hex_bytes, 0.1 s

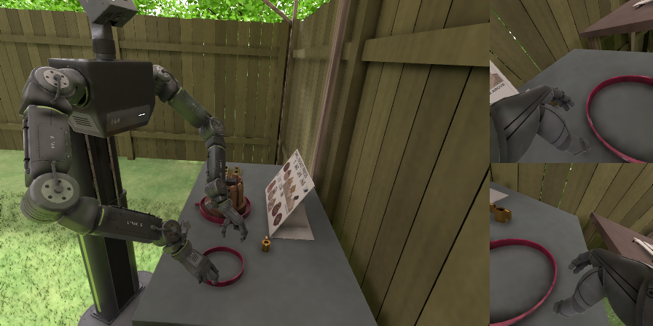R -93 654 605, 11 97 23, 89 0 -45, 59, tips 12 3 105, 20 75 105, 5 75 105, -8 33 55, -17 32 50. L -13 658 798, -7 97 -25, -96 0 29, 60, tips 12 -3 104, 20 -75 105, 5 -76 105, -8 -34 55, -18 -33 50. Base. Camera 715, 2 39 92, 100 -5 0

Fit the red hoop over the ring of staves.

800800800800800800425800800800800800800800800800800800800800800800800800800800800800434800800800800800800800800800800800800800800800800800800
